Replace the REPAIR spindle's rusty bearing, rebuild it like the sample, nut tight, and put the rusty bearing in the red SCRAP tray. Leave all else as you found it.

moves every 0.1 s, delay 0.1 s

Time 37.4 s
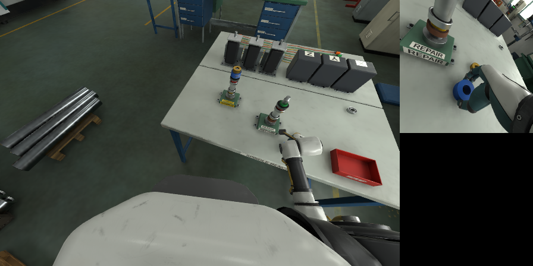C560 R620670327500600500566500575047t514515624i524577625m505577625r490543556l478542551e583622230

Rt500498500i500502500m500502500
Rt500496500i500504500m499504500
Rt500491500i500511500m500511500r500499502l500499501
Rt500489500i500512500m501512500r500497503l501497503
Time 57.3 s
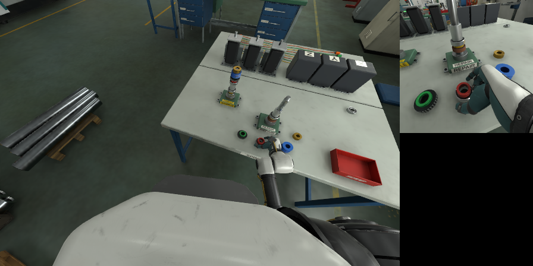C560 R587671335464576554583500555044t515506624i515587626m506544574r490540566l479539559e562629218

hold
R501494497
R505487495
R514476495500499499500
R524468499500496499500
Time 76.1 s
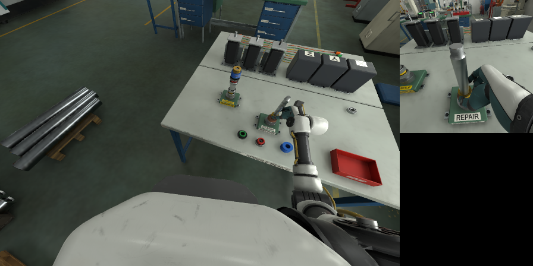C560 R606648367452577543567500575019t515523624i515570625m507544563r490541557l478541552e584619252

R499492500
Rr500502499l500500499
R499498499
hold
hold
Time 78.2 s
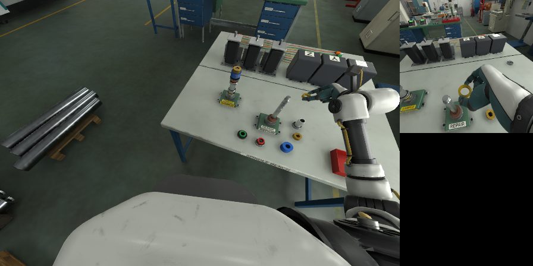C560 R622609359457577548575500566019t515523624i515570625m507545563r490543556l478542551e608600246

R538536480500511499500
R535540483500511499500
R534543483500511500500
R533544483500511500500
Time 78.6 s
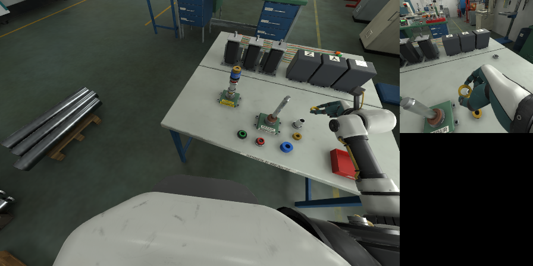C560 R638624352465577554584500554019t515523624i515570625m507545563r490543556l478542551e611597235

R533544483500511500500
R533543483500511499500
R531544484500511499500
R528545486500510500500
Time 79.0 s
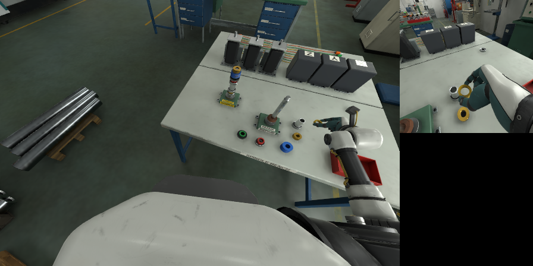C560 R652642346473577558591500541019t515523624i515570625m507545563r490543556l478542551e608602233

R522547489500508500500
R516547492500506499500
R508542495
R502533498
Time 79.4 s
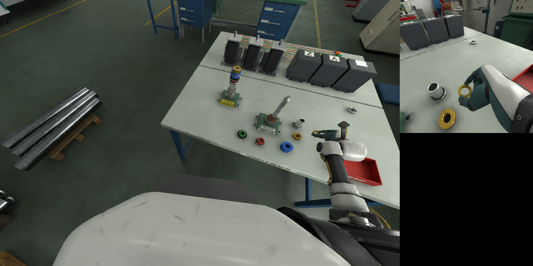C560 R661662341479577561595500532019t515523624i515570625m507545563r490543556l478542551e601609239

R500523499500501500500
R499515500t501515496i502486496
R499507500t500507499i501494499
Rt500499500i500501500
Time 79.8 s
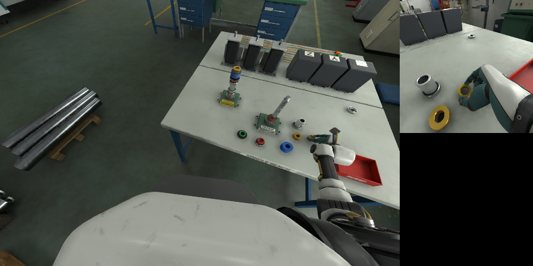C560 R662671341480577561595500532019t515523624i516570625m507545563r490543556l478542551e597612245

Rt500497500i500502500
Rt501495500i500504500
R498497499t501492500i500508500m500499504r500499502l500499501
Rm500498507r500498506l501498505
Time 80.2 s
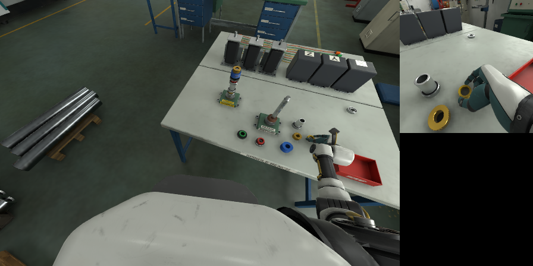C560 R662671341480577561595500531024t515520624i516573625m507545563r490543556l478542551e596612246

Rt500496500m500499509r500499504l501499504
Rr500497505l500500505
Rm499501505r500498504l500499504
Rl500499504
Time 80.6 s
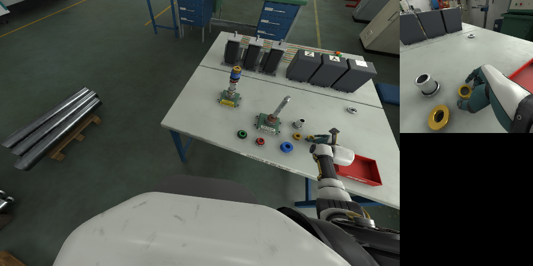C560 R662671341480577561595500531032t515514624i515579625m507543572r490540562l478540556e596612245

R499497500r500500502l501499503
R499496500m500500501r500500502
hold
R498496499r500501501
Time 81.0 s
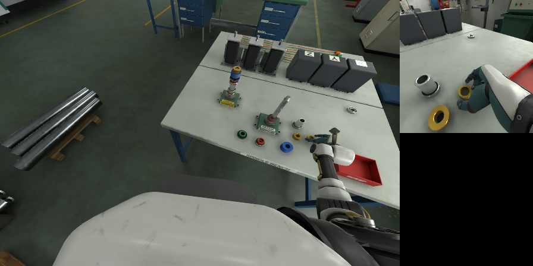C560 R662671341480577561595500531032t515514624i515579625m506544574r490539565l479539559e596612246

R498497499r500501501
hold
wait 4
R497497500
hold
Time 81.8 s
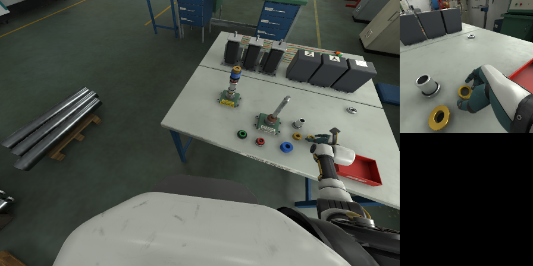C560 R662671341480577561595500531032t515514624i515579625m506544574r490540566l479539559e597612245

hold
hold
R499495494
R499490490500499500500t500494500i500506500
R492482490500496499500t500493500i500507500
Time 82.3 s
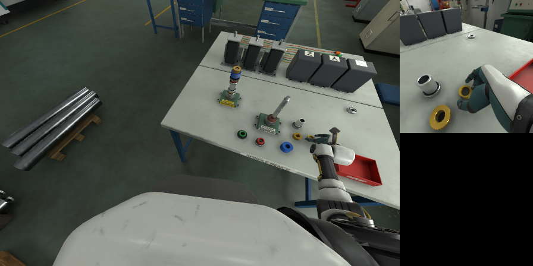C560 R662670341480577561595500531032t515514624i515579625m506544574r490540566l479539559e597612244

R482477495500492500500
R468475505500488500500
R458477514500485500500
R452478520500484500500
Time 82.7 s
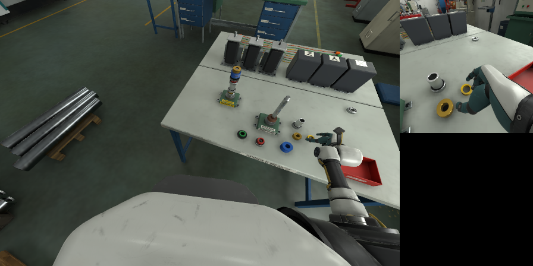C560 R655663339474577559592500540042t515508624i515586625m506544574r490540566l479539559e601609235

R451478522500483500500
R452478522500483500500
R453479522500484501500
R453484522500485501500
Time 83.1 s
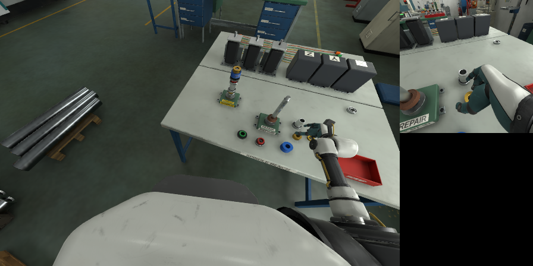C560 R637655347462577552580499559043t515507624i515586625m506544574r490540566l479539559e601610234

R454490523500486500500
R459501524500490500500
R464510525500494500500
R468514525
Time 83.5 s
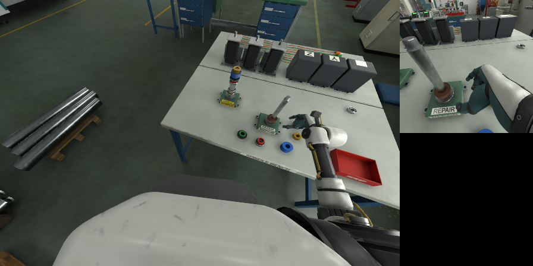C560 R619651356453577544568500573043t515507624i515586625m506544574r490540566l479539559e595614241

R471510524
R478505518
R484501512
R491499506
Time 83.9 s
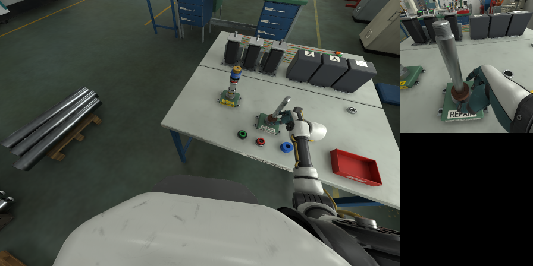C560 R608656365452577543567500575043t515507624i515586625m506544574r490540566l479539559e584620251

hold
hold
Rt500507500i500494500
Rt500513500i500488500
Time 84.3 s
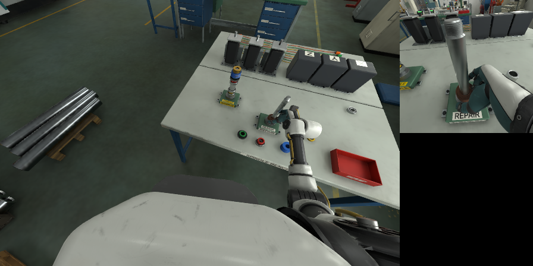C560 R606656367452577543567500574043t515507624i515586625m506544574r490540566l479539559e582620253

Rt500513500i500488500
Rt500511500i500488500
Rt500505500i500493499r500500499
Rt502521496i503478495m500500497r500500497l500501498
Rt504536489i505464487l501500497
Rt504540486i505460485m500500497r500500497
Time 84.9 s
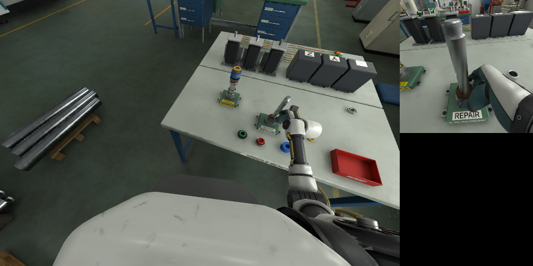C560 R606656367452577543567500574029t515516625i515576626m506544574r490540565l479539559e582620253

Rt504543485i505458483m500500497r500500497l501500498
Rm500500497r500500497l500500498
Rt504542485m500500497r500500497l500500498
Rm500500497r500500497l500500498
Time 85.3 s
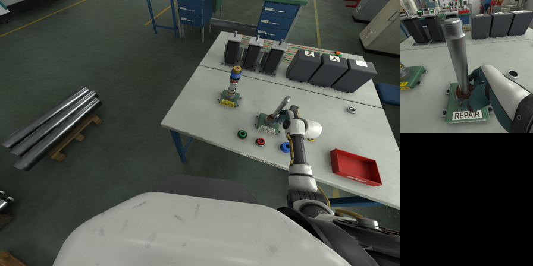C560 R606656367452577543567500575027t514517624i515576625m506544570r490540562l479539556e582620253

hold
Rm500500497r500501497l500501498
R500496499
R500491499m500500497l500501498
R500483499
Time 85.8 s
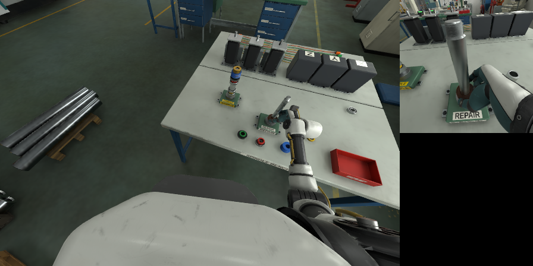C560 R606656367452577542566500575027t514517624i514576625m506544565r490541557l479540553e582620252

R500475499m500501498r499501499l500501499
R499464499
R499455499
R500445498r500502499l500501499
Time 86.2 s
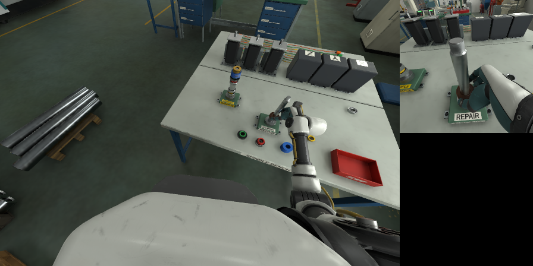C560 R605648366452577542567501574028t514517625i514576625m506545563r490542556l478541551e583620251

R500448499
R500449499
R500450499
R500449499
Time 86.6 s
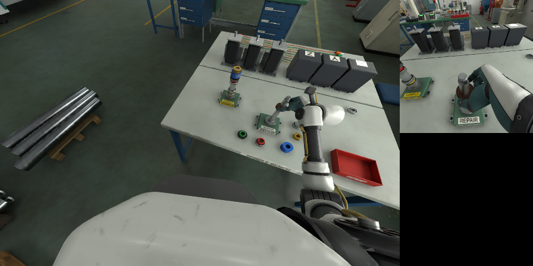C560 R606629367452577543567500574028t515517625i514576625m506545563r490543556l478542551e589616252

R499449499
R498450498500499500500
R496454495
R490467487500496500500
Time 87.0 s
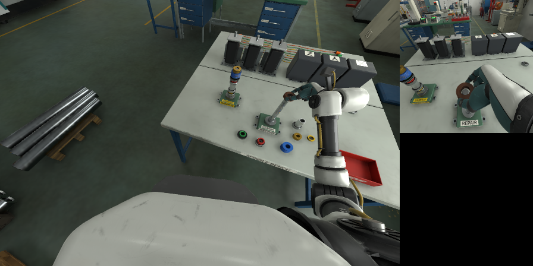C560 R605611366452577543566500575028t515517625i514576625m506545563r490543556l478542551e595610255

R482484478500493500500
R474500468500489500500
R469509461500486500500
R466516458500484500500t503542485
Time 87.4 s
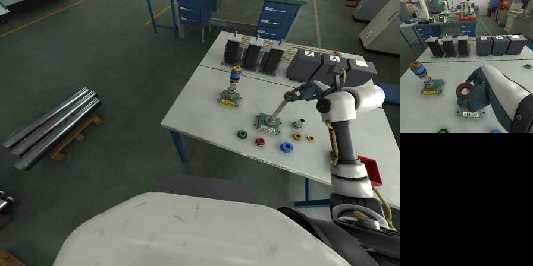C560 R598606357448577537558500581028t515517625i514576625m506545563r490543556l478542551e603606248

R466522459500483501500
R468527462500482501500
R469531464500482501500
R471533466500482500500
